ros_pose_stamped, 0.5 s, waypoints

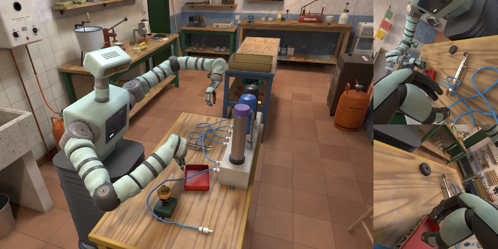R 473 -78 943, 20 8 -98, -38 93 0, 22, tips 13 22 105, 20 57 105, 5 57 105. L 509 327 1062, 19 -8 -98, 35 94 0, 22, tips 13 -22 104, 20 -57 105, 5 -57 105. Base. Camera 772 -902 1662, -27 82 -50, 95 31 -2
right_pose: {position: {x: 0.4729, y: -0.0784, z: 0.9428}, orientation: {x: -0.191, y: 0.975, z: 0.020, w: 0.108}}
right_gripper: {position: 0.0223}
right_thumb: {thumb_x: 0.0126, thumb_y: 0.0220, thumb_z: 0.1047}
right_index: {index_x: 0.0203, index_y: 0.0567, index_z: 0.1052}
right_middle: {middle_x: 0.0051, middle_y: 0.0571, middle_z: 0.1051}
left_pose: {position: {x: 0.5094, y: 0.3273, z: 1.0615}, orientation: {x: 0.177, y: 0.979, z: -0.020, w: 0.102}}
left_gripper: {position: 0.0220}
left_thumb: {thumb_x: 0.0126, thumb_y: -0.0221, thumb_z: 0.1043}
left_index: {index_x: 0.0200, index_y: -0.0569, index_z: 0.1049}
left_middle: {middle_x: 0.0054, middle_y: -0.0565, middle_z: 0.1049}
base: {forward: 0.0000, left: 0.0000, turn_left: 0.000}

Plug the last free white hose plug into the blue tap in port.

right_pose: {position: {x: 0.5562, y: -0.2293, z: 0.9589}, orientation: {x: -0.060, y: 0.996, z: 0.003, w: 0.060}}
right_gripper: {position: 0.0222}
right_thumb: {thumb_x: 0.0129, thumb_y: 0.0214, thumb_z: 0.1042}
right_index: {index_x: 0.0202, index_y: 0.0572, index_z: 0.1053}
right_middle: {middle_x: 0.0050, middle_y: 0.0569, middle_z: 0.1051}
left_pose: {position: {x: 0.5096, y: 0.3267, z: 1.0615}, orientation: {x: 0.177, y: 0.979, z: -0.019, w: 0.102}}
left_gripper: {position: 0.0218}
left_thumb: {thumb_x: 0.0128, thumb_y: -0.0215, thumb_z: 0.1043}
left_index: {index_x: 0.0201, index_y: -0.0567, index_z: 0.1048}
left_middle: {middle_x: 0.0054, middle_y: -0.0572, middle_z: 0.1050}
base: {forward: 0.0001, left: 0.0000, turn_left: 0.000}
